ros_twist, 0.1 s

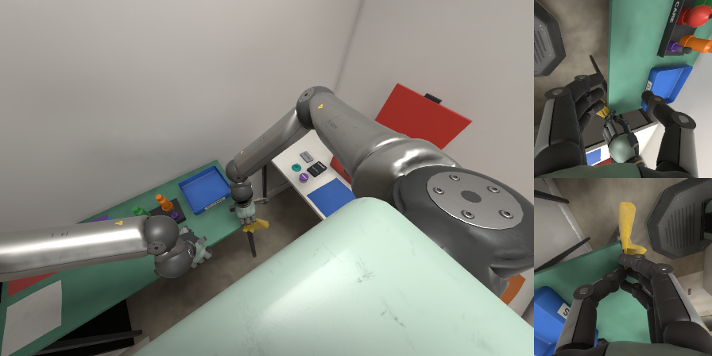R 444 -155 31, 0 0 -100, -96 28 0, 0, tips 0 -3 142, 23 2 144, 0 13 148, -23 1 144. L 407 52 148, 42 -9 -90, 91 4 42, 56, tips 0 37 145, 23 -36 147, 0 -36 146, -23 -36 146. Base. Camera 116 -41 807, 48 -32 -82, -55 -83 0

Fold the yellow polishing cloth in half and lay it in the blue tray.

right_twist: {linear: {x: 0.000, y: 0.000, z: 0.000}, angular: {x: 0.00, y: 0.00, z: 0.00}}
right_gripper: {position: 0.001}
right_thumb: {thumb_x: 0.000, thumb_y: 0.000, thumb_z: 0.000}
right_index: {index_x: 0.000, index_y: 0.000, index_z: 0.000}
right_middle: {middle_x: 0.000, middle_y: 0.000, middle_z: 0.000}
right_ring: {ring_x: 0.000, ring_y: 0.000, ring_z: 0.000}
left_twist: {linear: {x: 0.000, y: 0.000, z: 0.000}, angular: {x: 0.00, y: 0.00, z: 0.00}}
left_gripper: {position: 0.056}
left_thumb: {thumb_x: 0.000, thumb_y: 0.000, thumb_z: 0.000}
left_index: {index_x: 0.000, index_y: 0.000, index_z: 0.000}
left_middle: {middle_x: 0.000, middle_y: 0.000, middle_z: 0.000}
left_ring: {ring_x: 0.000, ring_y: 0.000, ring_z: 0.000}
cmd_vel: {linear: {x: 0.000, y: 0.000}, angular: {z: 0.00}}
